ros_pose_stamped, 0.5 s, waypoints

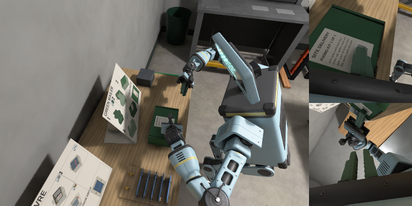R 442 58 1028, -18 97 -16, -60 -24 -77, 13. L 443 236 943, 34 -74 -57, -92 -40 -3, 0. Base. Camera 270 843 1833, 27 -59 -76, -90 -44 2
right_pose: {position: {x: 0.4418, y: 0.0582, z: 1.0283}, orientation: {x: -0.737, y: 0.186, z: 0.274, w: 0.589}}
right_gripper: {position: 0.0132}
left_pose: {position: {x: 0.4434, y: 0.2360, z: 0.9431}, orientation: {x: 0.739, y: -0.490, z: 0.394, w: 0.243}}
left_gripper: {position: 0.0000}
base: {forward: 0.0000, left: 0.0000, turn_left: 0.000}

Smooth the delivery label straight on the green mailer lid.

right_pose: {position: {x: 0.4420, y: 0.0589, z: 1.0282}, orientation: {x: -0.737, y: 0.186, z: 0.274, w: 0.589}}
left_pose: {position: {x: 0.4390, y: 0.2449, z: 0.9731}, orientation: {x: 0.741, y: -0.488, z: 0.392, w: 0.243}}
base: {forward: 0.0007, left: 0.0002, turn_left: 0.000}
